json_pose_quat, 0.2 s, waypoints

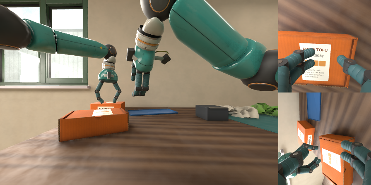R 528 15 187, 75 23 -62, -58 -22 -78, 59, tips 0 -39 145, 12 38 147, -12 38 146. L 640 155 122, 1 3 -100, 38 -93 -2, 41, tips 0 32 145, 12 -26 147, -12 -26 147. Base. Head 0 0. Camera 182 0 158, 100 0 0, 0 -100 0
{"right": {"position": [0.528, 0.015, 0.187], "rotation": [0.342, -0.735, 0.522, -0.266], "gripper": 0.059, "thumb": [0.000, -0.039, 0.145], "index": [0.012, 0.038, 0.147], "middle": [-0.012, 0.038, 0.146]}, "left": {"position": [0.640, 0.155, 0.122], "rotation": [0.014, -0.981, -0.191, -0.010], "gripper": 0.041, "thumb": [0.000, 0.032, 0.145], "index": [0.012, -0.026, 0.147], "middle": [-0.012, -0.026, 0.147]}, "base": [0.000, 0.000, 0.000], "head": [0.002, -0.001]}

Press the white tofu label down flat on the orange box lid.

{"right": {"gripper": 0.060}, "left": {"position": [0.635, 0.165, 0.122], "rotation": [0.011, -0.981, -0.191, -0.007], "gripper": 0.033, "thumb": [0.000, 0.026, 0.144], "index": [0.012, -0.022, 0.146], "middle": [-0.012, -0.022, 0.146]}}
